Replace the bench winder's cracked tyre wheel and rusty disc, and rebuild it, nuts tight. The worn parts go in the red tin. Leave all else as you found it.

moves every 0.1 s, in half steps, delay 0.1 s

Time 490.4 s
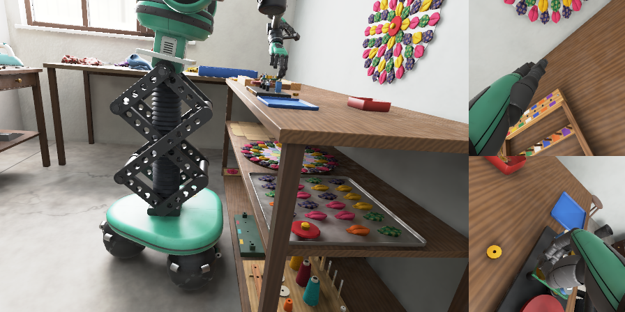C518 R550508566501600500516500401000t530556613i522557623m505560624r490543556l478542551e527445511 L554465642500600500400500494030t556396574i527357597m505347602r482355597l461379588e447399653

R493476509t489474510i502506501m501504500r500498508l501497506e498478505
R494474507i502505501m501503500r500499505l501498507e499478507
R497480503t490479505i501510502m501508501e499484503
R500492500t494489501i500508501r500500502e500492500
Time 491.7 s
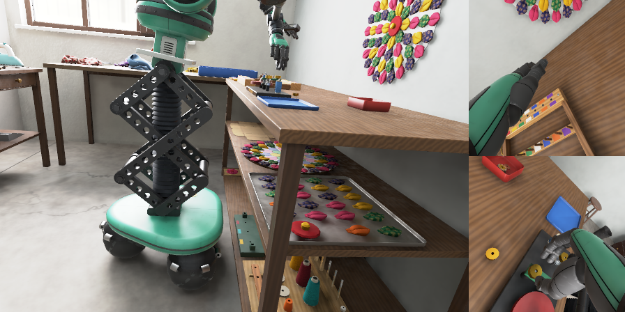C518 R549498567500600500518500402030t515525624i524569625m507570626r490540566l478539560e527436511 L553465643500600500400500493030t556396574i527357597m505347602r482355597l461379588e447399653

R534496503500422500500e516506456
R552512504500412500500e518518446
R563534503499410498500e518532442
R565552504501408497500
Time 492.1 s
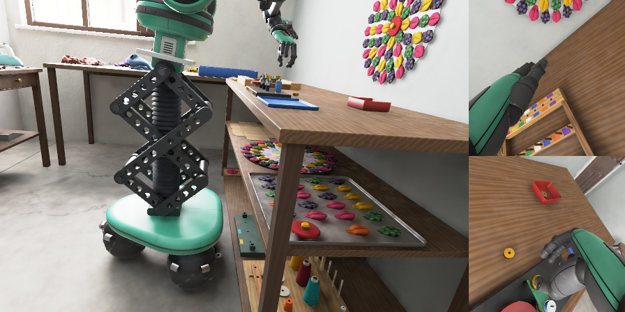C518 R556497567499600500566500425031t515524624i524570625m506571626r490540566l478539560e530436503 L553465643500600500400500493030t556396574i527357597m505347602r482355597l461379588e447399653

R558570503501408497500
R548580501501414497500
R530574500502430499500
R513558501502450499500e502516469
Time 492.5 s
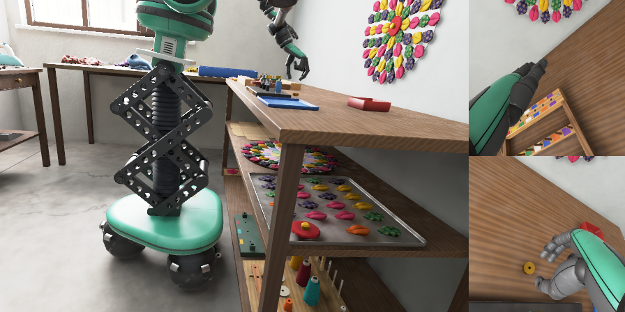C518 R569511568500600499599500483032t515524624i524570625m506571626r490540566l478539560e532443490 L553465643500600500400500493030t556396574i527357597m505347602r482355597l461379588e447399653

R504534500502474499500
hold
hold
R500500500500500500500
